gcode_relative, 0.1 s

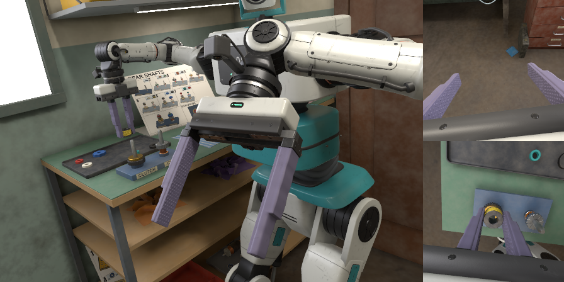R 298 -446 139, 0 0 -100, -99 -10 0, 33. L 511 319 210, 69 20 -69, 29 -96 0, 128. Base. Camera 687 615 429, -53 -78 -31, -79 59 -14

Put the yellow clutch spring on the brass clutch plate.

T1 G91 G1 X-0.7 Y6.1 Z-0.1 A0.0 B0.0 C0.0 S28.4
